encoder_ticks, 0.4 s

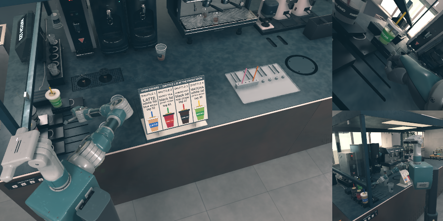R joints 40 75 -71 87 18 -35 85, 541 -508 45, 19 -10 -98, 86 -46 21, 0, tips 33 78 95, 29 110 121, 5 40 64, -10 37 59, -22 38 55. Torso joints 853. Base. Camera -494 189 1438, 30 -57 -77, -88 -47 0
2502,2905,1245,3037,2252,1655,3017,0,33,78,95,29,110,121,5,40,64,-10,37,59,-22,38,55,853,0,0,2048

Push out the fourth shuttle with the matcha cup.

2551,2871,1215,2828,2379,1812,2866,0,33,78,95,29,110,122,5,39,64,-10,37,59,-22,38,55,853,0,0,2048
